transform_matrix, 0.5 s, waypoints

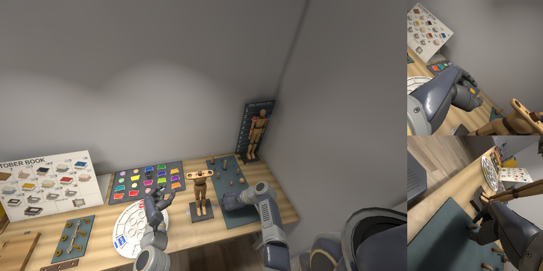R 411 -211 836, 34 1 -94, -2 100 0, 11, tips 15 28 125, 15 66 125, 7 44 74, -10 40 66, -22 39 60. L 429 50 1077, 72 -61 -34, -65 -76 0, 17, tips 15 -24 124, 15 -69 126, 6 -43 75, -10 -40 66, -22 -39 60. Base. Camera 113 -18 1634, 71 -16 -69, -21 -98 0
right matrix: -0.940 -0.024 0.341 0.411 -0.022 1.000 0.009 -0.211 -0.341 0.001 -0.940 0.836; gripper: 0.011; thumb: 0.015 0.028 0.125; index: 0.015 0.066 0.125; middle: 0.007 0.044 0.074; ring: -0.010 0.040 0.066; little: -0.022 0.039 0.060
left matrix: 0.259 -0.646 0.718 0.429 -0.221 -0.763 -0.607 0.050 0.940 -0.002 -0.340 1.077; gripper: 0.017; thumb: 0.015 -0.024 0.124; index: 0.015 -0.069 0.126; middle: 0.006 -0.043 0.075; ring: -0.010 -0.040 0.066; little: -0.022 -0.039 0.060
base: 0.000 0.000 0.000

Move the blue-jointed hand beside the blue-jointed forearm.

right matrix: -0.939 -0.023 0.343 0.413 -0.021 1.000 0.008 -0.211 -0.343 0.000 -0.939 0.832; gripper: 0.005; thumb: 0.015 0.034 0.125; index: 0.015 0.061 0.125; middle: 0.007 0.043 0.074; ring: -0.010 0.041 0.065; little: -0.021 0.039 0.060
left matrix: 0.259 -0.640 0.724 0.429 -0.219 -0.768 -0.601 0.050 0.941 -0.003 -0.339 1.078; middle: 0.006 -0.044 0.074; little: -0.021 -0.039 0.060
base: 0.001 0.000 0.001
